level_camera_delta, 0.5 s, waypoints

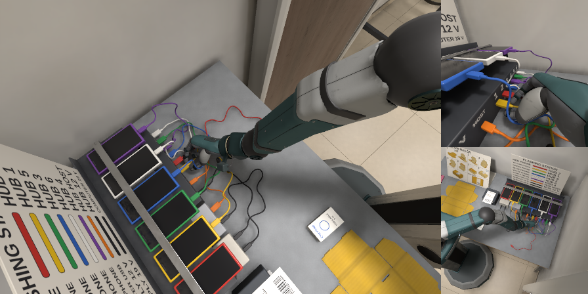R -128 683 171, -53 72 -45, -64 0 76, 5, tips 15 32 124, 15 62 125, 7 44 75. Base. Camera 719, -5 95 31, 100 5 0

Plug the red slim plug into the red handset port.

R512483514500502500499t500499500i500501500m500500500 B500500500
